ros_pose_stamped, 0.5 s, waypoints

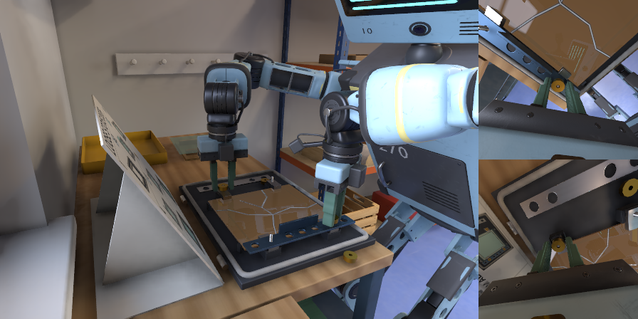R 554 -160 57, 0 1 -100, -99 16 0, 29. L 413 69 62, 1 1 -100, -89 -45 -1, 29. Base. Camera 806 459 372, -40 -85 -35, -90 43 1
right_pose: {position: {x: 0.5536, y: -0.1598, z: 0.0572}, orientation: {x: -0.647, y: 0.763, z: 0.003, w: 0.004}}
right_gripper: {position: 0.0291}
left_pose: {position: {x: 0.4134, y: 0.0687, z: 0.0620}, orientation: {x: -0.853, y: 0.523, z: -0.002, w: 0.004}}
left_gripper: {position: 0.0291}
base: {forward: 0.0000, left: 0.0000, turn_left: 0.000}

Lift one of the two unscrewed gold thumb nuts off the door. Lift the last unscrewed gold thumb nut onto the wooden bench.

right_pose: {position: {x: 0.5533, y: -0.1597, z: 0.0569}, orientation: {x: -0.133, y: 0.991, z: 0.006, w: 0.000}}
left_pose: {position: {x: 0.4136, y: 0.0692, z: 0.0620}, orientation: {x: -0.434, y: 0.901, z: 0.001, w: 0.002}}
base: {forward: 0.0001, left: 0.0000, turn_left: 0.000}
